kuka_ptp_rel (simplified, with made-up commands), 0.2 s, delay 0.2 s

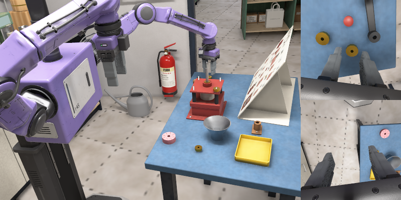R joints 154 45 71 110 95 128 -163, 340 -152 368, 0 0 -100, 0 100 0, 66. L joints 125 34 -8 59 6 -71 51, 553 554 48, 0 0 -100, -85 53 0, 36. Torso joints 668. Base. Camera 634 -855 710, -24 83 -50, 97 22 -11

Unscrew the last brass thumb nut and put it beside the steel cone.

L: PTP_REL {A1 4.76, A2 -2.56, A3 1.25, A4 3.22, A5 -0.59, A6 -3.08, A7 -2.78}
